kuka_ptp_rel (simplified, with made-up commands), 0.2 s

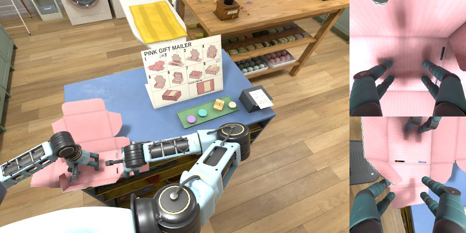R joints 64 59 -98 139 41 -67 90, 347 -119 859, 31 21 -93, 95 -6 31, 56, tips 18 -37 131, 19 36 131, -19 35 131, -19 -36 131. L joints 50 29 -75 104 55 -93 -24, 395 65 817, 0 0 -100, 8 100 0, 59, tips 18 38 131, 19 -38 131, -19 -38 131, -19 38 131. Torso joints 710. Base. Camera 26 -212 1627, 53 -17 -83, -27 -96 2

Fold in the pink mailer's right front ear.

R: PTP_REL {A1 0.19, A2 -3.14, A3 1.98, A4 -5.97, A5 8.94, A6 4.23, A7 -4.54}
R: GRIP(10.4)
R: SET_thumb({thumb_x 0.0, thumb_y 13.2, thumb_z -4.0})
R: SET_index({index_x 0.0, index_y -20.0, index_z -6.6})
R: SET_middle({middle_x 0.0, middle_y -20.0, middle_z -6.6})
R: SET_ring({ring_x 0.0, ring_y 20.0, ring_z -6.6})
L: GRIP(61.3)
